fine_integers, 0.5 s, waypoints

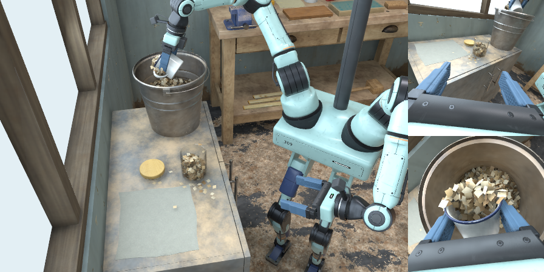R 189 -574 1078, 21 -23 -95, -92 -38 -12, 81. L 401 53 960, 3 -98 -21, -100 -3 0, 94. Camera 1086 274 1748, -61 -47 -64, -59 81 -3
18943,-57398,107764,25037,-17118,4774,8136,40107,5265,96024,13878,-13472,11288,9400

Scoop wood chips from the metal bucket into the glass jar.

18938,-57488,107763,25958,-17382,4663,7134,40103,5279,96021,13878,-13471,11288,9400
